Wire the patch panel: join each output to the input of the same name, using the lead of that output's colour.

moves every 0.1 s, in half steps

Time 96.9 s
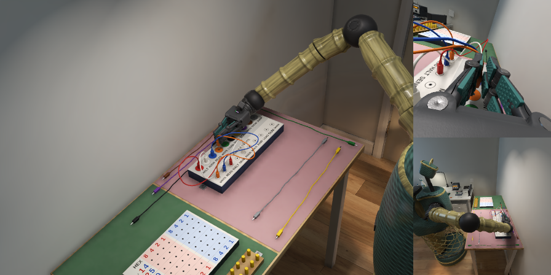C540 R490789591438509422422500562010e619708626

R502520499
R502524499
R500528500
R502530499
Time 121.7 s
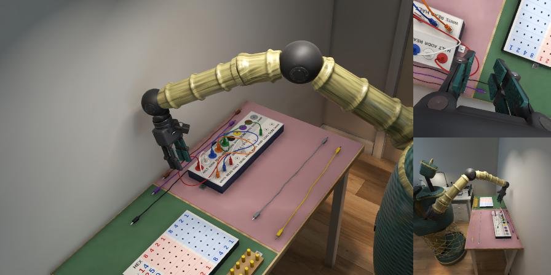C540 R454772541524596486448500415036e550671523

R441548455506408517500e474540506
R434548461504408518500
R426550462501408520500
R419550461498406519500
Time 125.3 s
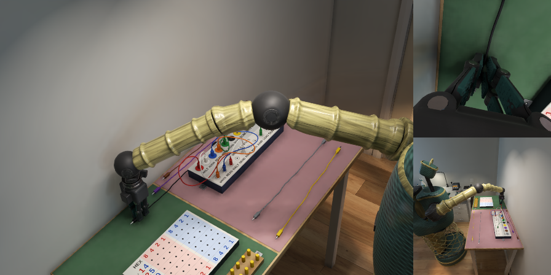C540 R417809521500600500578500438010e531710525

R502420504501494497500
R504398509505490496500
R505384515508488494500
R509376518508486494500
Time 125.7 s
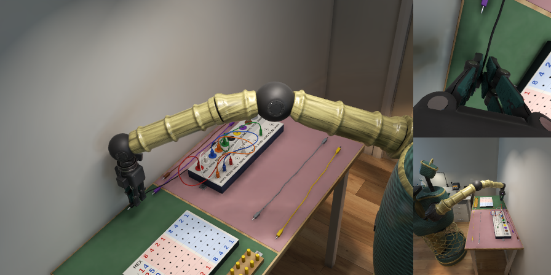C540 R418787523502600504582500443010e534701524

R510374522510484493500
R511374523510484493500
R509374522510482493500
R510372522511482495500
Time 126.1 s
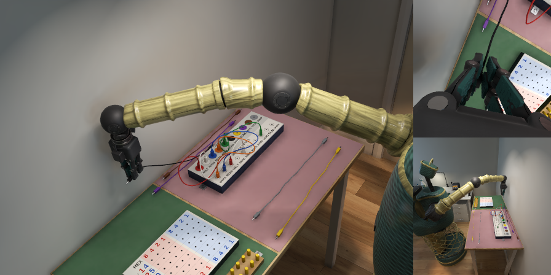C540 R420763527505599510588500452010e537693521

R510374522513484494500
R511372523513484494500
R510380522511484495500
R508404516509486496500
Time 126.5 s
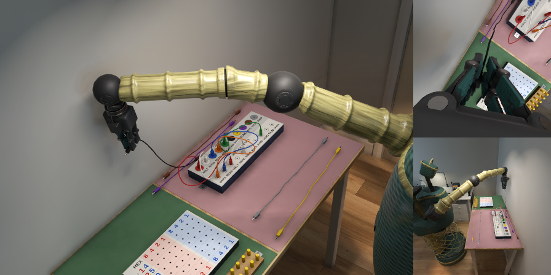C540 R422733532507598520593500464010e538690518

R506430513507490497500
R503444510505492497500
R503446510505492497500
R513442505507492497500
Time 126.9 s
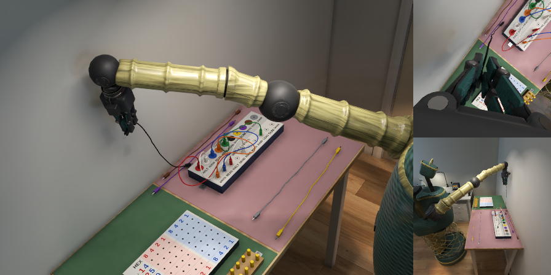C540 R423718535507597524596500471010e534698515

R524440495510490497500e526440499
R534436488510488497500e552388506
R541452478506488499500e563380503
R538478473504490500500e564390500
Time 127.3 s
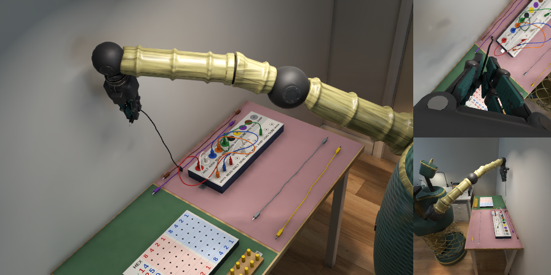C540 R429707533507595531598500478010e542681515

R540490467504492498500
R550488460506492499500
R566490448508488498500
R581494434508486498500
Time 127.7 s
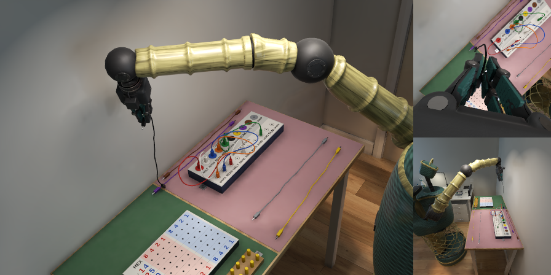C540 R439705526505593536599500485010e558660512

R591496427508486498500
R596498427510488497500e591420481
R598498426512490497500e583434493
R600498431513492498500e579444506
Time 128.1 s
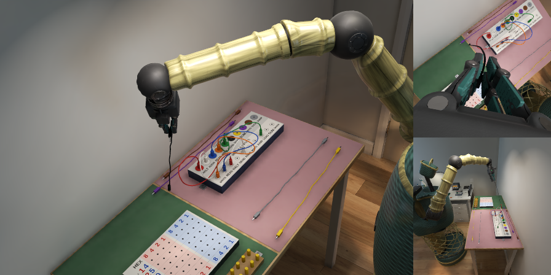C540 R461704509501589545600501496010e578642507

R607500441513494498500e580448505
R612502457514496497500e578454518
R618506472514496497500e579458522
R618510483514496497500e571466546
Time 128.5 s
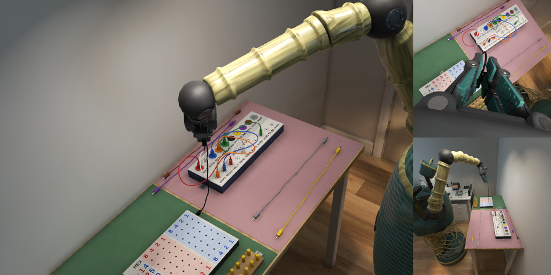C540 R485705500498584555600501501010e596631510

R616512488514496497500e555480576
R606518498514496497500e538490584
R582530518519496498500e523500566
R555542536521494498500e505506556
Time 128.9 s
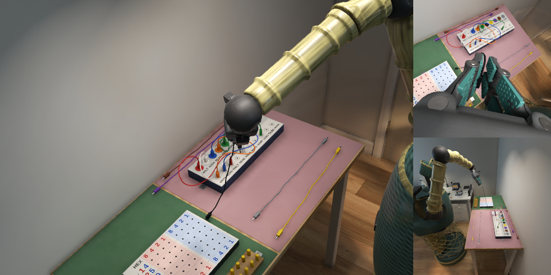C540 R506708499496578563600501505010e606628524

R525558557526492499500e492510533
R504570573529492499500e485508510
R495576580530490501500e480508496
R493574581529490504500e478506491
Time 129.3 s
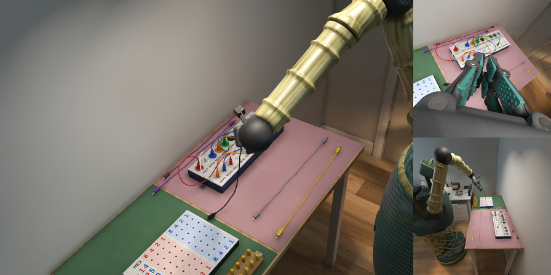C540 R510723514490562578599500513010e604629528

R495576582529490506500e472508487
R495578582529488506500e463514483
R495580582529488506500e455518480
R497580581529490506500e447524477
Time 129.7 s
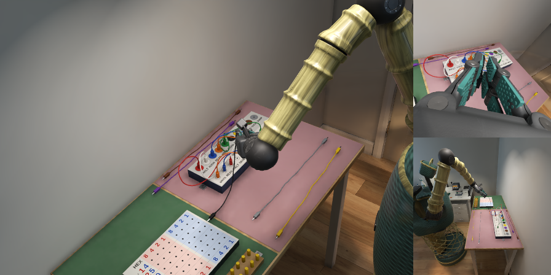C540 R509739531481543588598500521010e596632524

R497580581529490506500e437532475
R497582581530488508500e426540476
R497582581529488508500e415550477
R498586579529490508500e407562478
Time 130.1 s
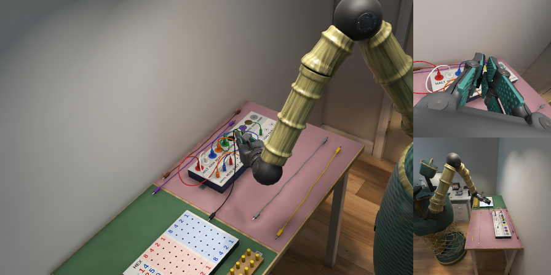C540 R509754547473525593596500528010e581640519

R498588574527490509500e401576484
R497588568524490508500e402586503
R494580561519494506500e414586553
R489570554513496505500e432580562
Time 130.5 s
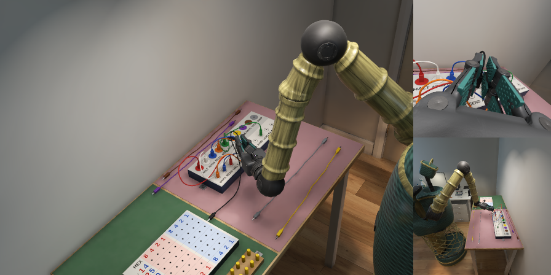C540 R508774563465504593594500535010e562657521

R487556551e453560541
R487542537e469540524
R490526525
R494516519
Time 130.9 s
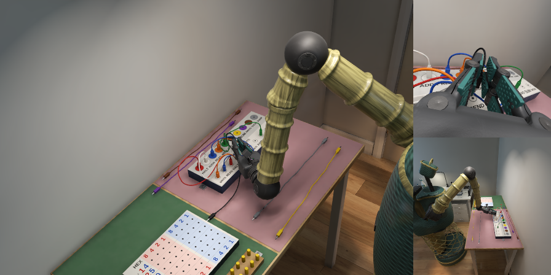C540 R505784572464501593593500536010e554667528

R496508511
hold
hold
hold
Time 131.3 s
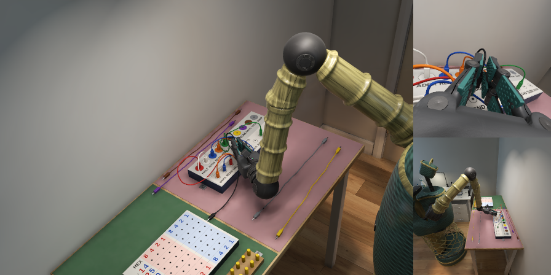C540 R505785573464501593593500536010e554668529

R502512499
R503522501
R501524502
R501522502e487520506
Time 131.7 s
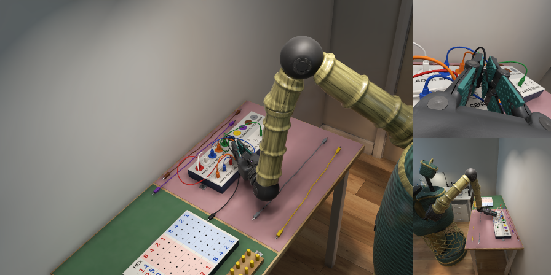C540 R505788573464501593593500536010e551670528

R500520500e488520508
R500522500e487522504
R500524500e486522503
R501524497e488520503
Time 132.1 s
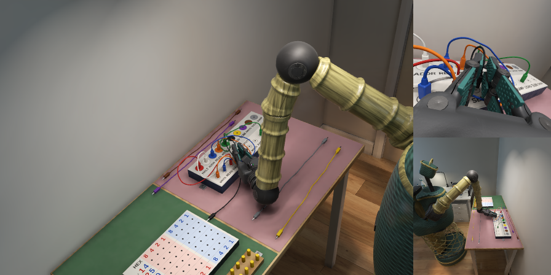C540 R505792573464500593593500536010e549675529

hold
R500516500
hold
hold
R500504500
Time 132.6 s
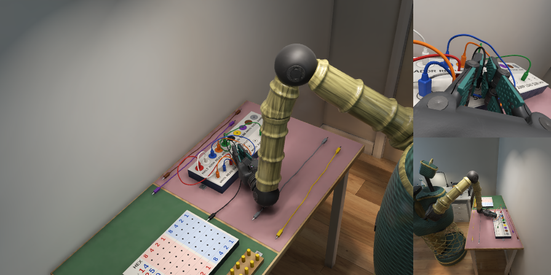C540 R505794573464500593593500536010e548676529

R500500500497500499512
hold
hold
hold
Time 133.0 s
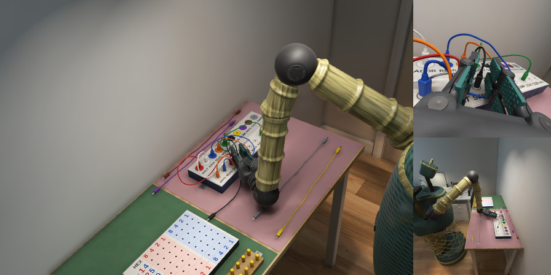C540 R505794573464501593593500536022e548675529

R501498497
R502494490
R506488481497500499500
R509468469494502496500
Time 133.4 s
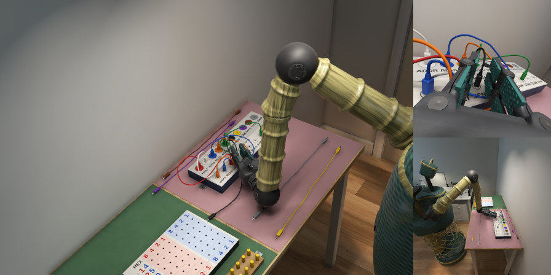C540 R506793571464502593593500536022e549674528

R510448457487506495514e547438500
R502426454477510493500e577412521
R492414460464514491500e602402542
R478410468454520487500e616408566
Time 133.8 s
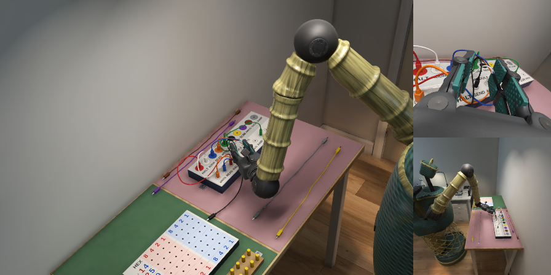C540 R507778562471519594596500530036e564657532

R467414474445522487500e611432586
R457430472439522489500e590462594
R456452468438522492500e559494594
R456486459439524494500e526524590
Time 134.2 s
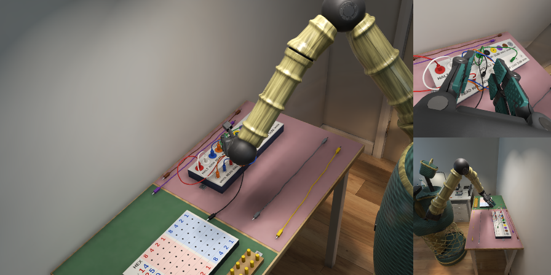C540 R499764556489558581599500513036e582648550

R454516451438524497500e497546586
R456544446437528499500e479562581
R460560444439534503500e472570576
R469570440444542507500e470574566
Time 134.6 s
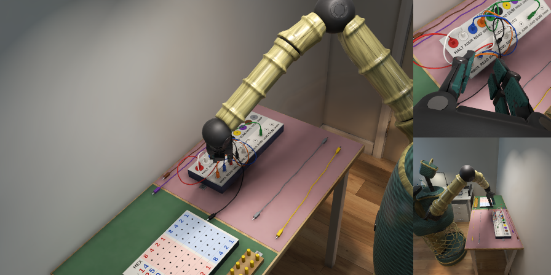C540 R491771545504587548600500491036e579659567

R473572435446550513500e473570560
R479574428450558515500e481562553
R483574424454562520500e486554545
R487576431461556521500
